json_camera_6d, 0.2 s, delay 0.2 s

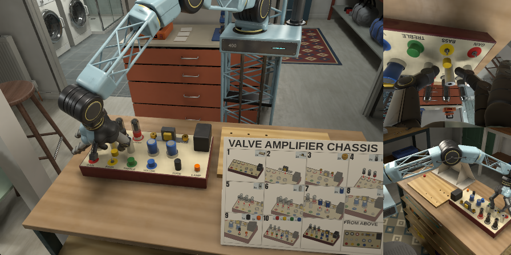R -279 66 927, 1 46 89, -100 -5 5, 36, tips 0 -31 176, 30 120 161, 0 28 178, -30 124 158. Base. Camera 708, -5 -79 -61
{"arm": {"position": [-0.279, 0.066, 0.927], "rotation": [-0.069, 0.888, -0.454, -0.997, -0.055, 0.045], "gripper": 0.036, "thumb": [0.000, -0.031, 0.176], "index": [0.030, 0.120, 0.161], "middle": [0.000, 0.028, 0.178], "ring": [-0.030, 0.124, 0.158]}, "base": [0.000, 0.000, 0.000]}

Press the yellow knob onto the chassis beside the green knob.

{"arm": {"position": [-0.279, 0.062, 0.931], "rotation": [-0.069, 0.889, -0.453, -0.998, -0.055, 0.043], "gripper": 0.036, "thumb": [0.000, -0.031, 0.176], "index": [0.030, 0.123, 0.159], "middle": [0.000, 0.029, 0.178], "ring": [-0.030, 0.125, 0.156]}, "base": [0.000, 0.000, 0.000]}
